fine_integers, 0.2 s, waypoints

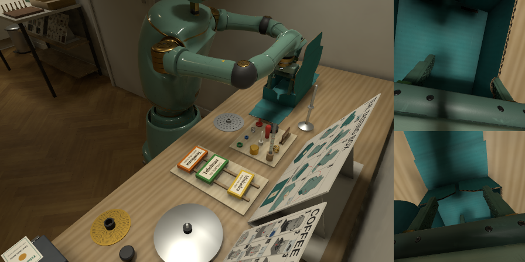R 563 -21 78, -2 1 -100, -96 28 2, 82. L 559 90 19, -16 -37 -92, -95 30 4, 86. Base. Camera 625 -1056 666, -32 70 -63, 93 37 -6
56287,-2053,7774,18792,-25057,-283,8160,55918,8999,1944,16508,-22280,2902,8564,0,0,0

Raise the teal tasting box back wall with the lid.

56505,-2122,7275,18965,-25047,-92,7662,55943,9133,1385,16512,-22137,2470,8600,10,14,1
